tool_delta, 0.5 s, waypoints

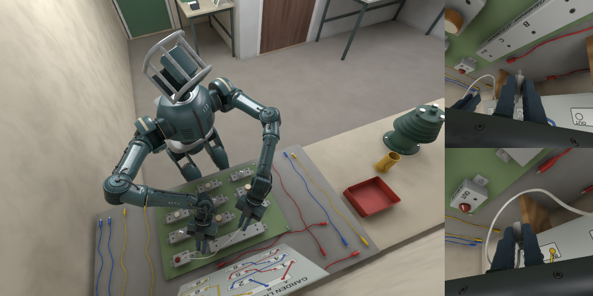R -158 860 138, -15 76 -63, 97 0 -22, 12. L 11 859 225, -36 76 -54, 83 0 -56, 12. Base. Camera 1005, -7 80 59, 100 9 0

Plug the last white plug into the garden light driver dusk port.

R500500499500500500488 L501500499500499500488 B488454425
